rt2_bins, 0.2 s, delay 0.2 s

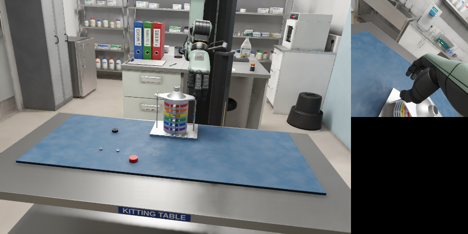R 447 277 199, 0 0 -100, 87 49 0, 48, tips 22 22 149, 31 89 150, 9 88 150, -13 48 80. Base. Camera 1317 777 510, -76 -53 -38, -59 81 4

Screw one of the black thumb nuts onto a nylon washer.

0 134 116 128 128 128 128 158 127 129 128 128 128 128 128 128 128 128 128 128 128 128 128
